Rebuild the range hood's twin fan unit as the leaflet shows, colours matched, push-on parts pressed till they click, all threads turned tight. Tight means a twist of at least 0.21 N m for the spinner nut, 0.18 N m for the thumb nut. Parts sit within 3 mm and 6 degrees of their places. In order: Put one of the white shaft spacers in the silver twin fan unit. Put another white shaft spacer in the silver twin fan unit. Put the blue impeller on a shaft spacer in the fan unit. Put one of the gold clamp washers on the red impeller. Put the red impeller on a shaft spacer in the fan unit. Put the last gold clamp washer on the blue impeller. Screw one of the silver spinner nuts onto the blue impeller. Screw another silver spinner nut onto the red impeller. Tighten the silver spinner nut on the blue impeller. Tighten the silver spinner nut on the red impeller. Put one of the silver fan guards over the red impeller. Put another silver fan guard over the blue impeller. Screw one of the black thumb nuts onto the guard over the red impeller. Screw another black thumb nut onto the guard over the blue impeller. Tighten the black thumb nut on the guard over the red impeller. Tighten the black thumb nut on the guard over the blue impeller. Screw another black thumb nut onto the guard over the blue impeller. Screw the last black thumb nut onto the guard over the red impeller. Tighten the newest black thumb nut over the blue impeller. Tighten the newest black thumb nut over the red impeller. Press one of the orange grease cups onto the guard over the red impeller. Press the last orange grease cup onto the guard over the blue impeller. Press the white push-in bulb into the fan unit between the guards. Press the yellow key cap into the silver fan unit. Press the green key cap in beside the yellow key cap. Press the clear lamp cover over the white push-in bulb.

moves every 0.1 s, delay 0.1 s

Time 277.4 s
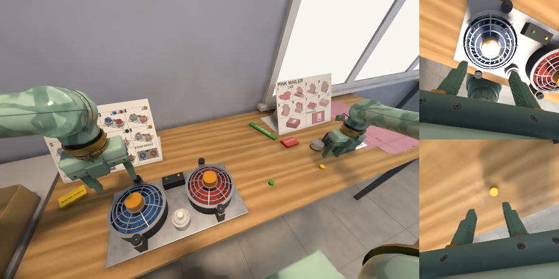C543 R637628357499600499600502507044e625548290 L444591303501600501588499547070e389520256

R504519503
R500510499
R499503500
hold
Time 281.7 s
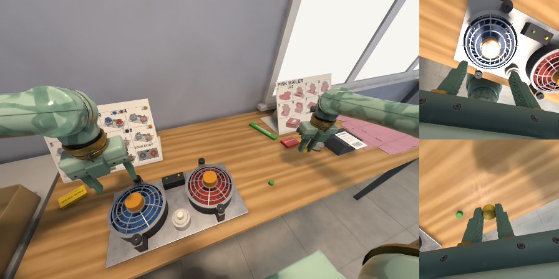C543 R597612353501600501600499500021e627545289 L444591303501600501588499547070e389520257

R437499492
R438500491499502500500
R437500491499503500500
R437500491500503501500
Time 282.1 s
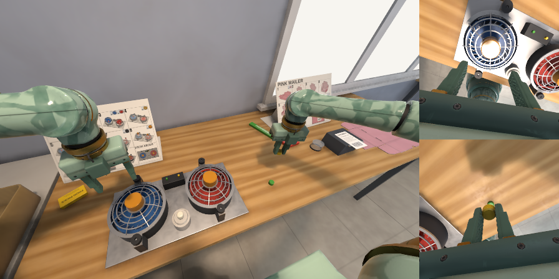C543 R567611350501600501600499496021e616544302 L444591303501600501588499547070e389520257

R438500491500503501500
R438500491500503501500e462498529
R438499492500503501500e458497528
R438499492500502501500e454496526
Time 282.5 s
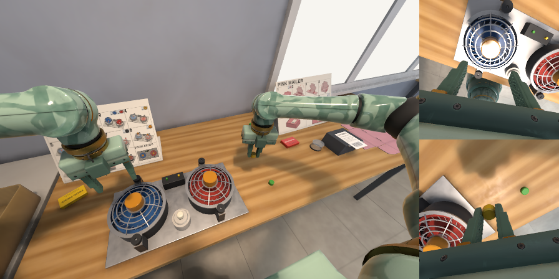C543 R543612347501600501600499492021e605544312 L444591303501600501588499547070e389520257

R439499492500502501500
R439499492500503500500
R438499492500503500500
R438499492500503501500
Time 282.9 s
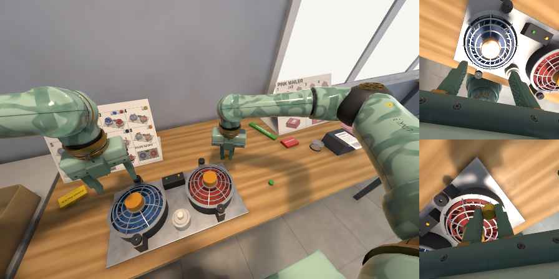C543 R517612344500600500599500488021e584543322 L444591304501600501588499547070e389520257

R438499492501503501500
R439501492501502501500
R441508492501502501500
R446518493500502501500
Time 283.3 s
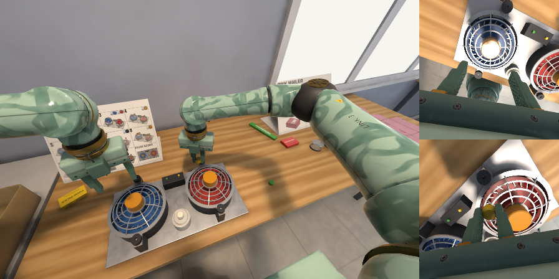C543 R487613340500600499599499484021e553544326 L444591304501600501588499547070e389520257

R461528495500502501500
R478534497
R491529499
R498519500501500501500
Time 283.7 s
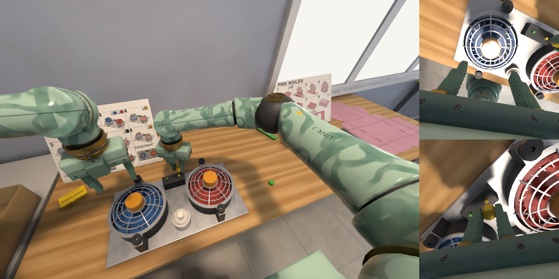C543 R472625338500600498598499481021e540553322 L444591304501600501588499547070e389520257

R500509501
hold
R501500500
hold
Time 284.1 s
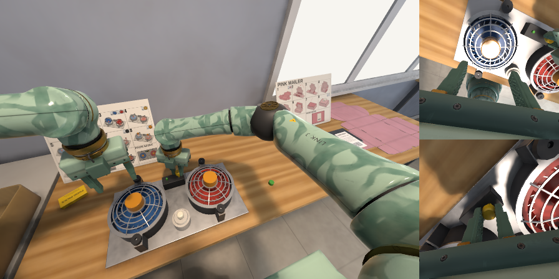C543 R472628338500600499598500481021e540554322 L444591304501600501588499547070e389520257

hold
R500502499
R500505499501500500500
R500506499
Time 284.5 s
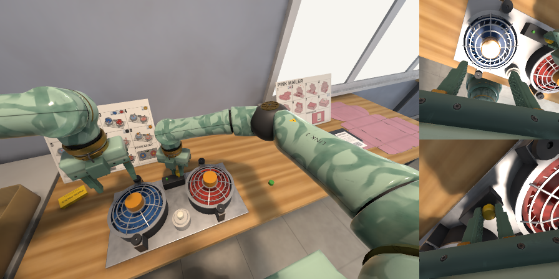C543 R472629338500600499598500481021e540555322 L444591304501600501588499547070e389520257

R501505500501500500500
R501504500
R500503500
hold
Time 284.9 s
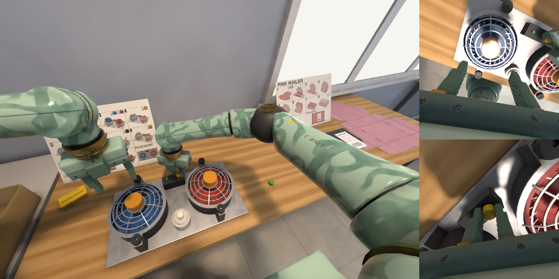C543 R472631338500600501598500481021e540556322 L444591304501600501588499547070e389520257

R500500499
hold
hold
R500502500
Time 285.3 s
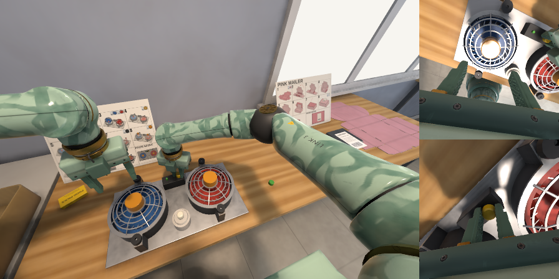C543 R472632338500600501598500481021e540556322 L444591304501600501588499547070e389520257

R500505500
R500506500
R500505500
R501505499
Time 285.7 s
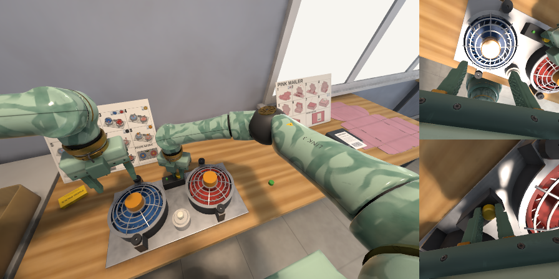C543 R472633338500600501598500481021e539557322 L444591304501600501588499547070e389520257

hold
hold
hold
R500501500
R500498500
